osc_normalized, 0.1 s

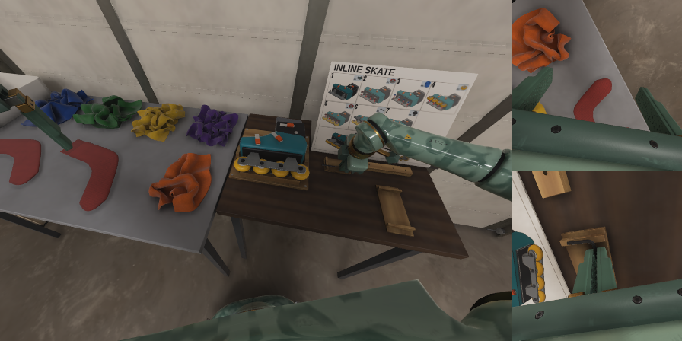R 497 -375 823, 24 -10 -97, -91 32 -26, 4. L 398 320 1108, 0 0 -100, -45 89 0, 110. Base. Camera 159 -12 1316, 60 -10 -80, -16 -99 0

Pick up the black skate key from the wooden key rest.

[-0.003, 0.001, 0.049, 0.000, 0.000, 0.000, 1.00, 0.000, 0.000, 0.000, 0.000, 0.000, 0.000, -1.00, 0.000, 0.000, 0.000]
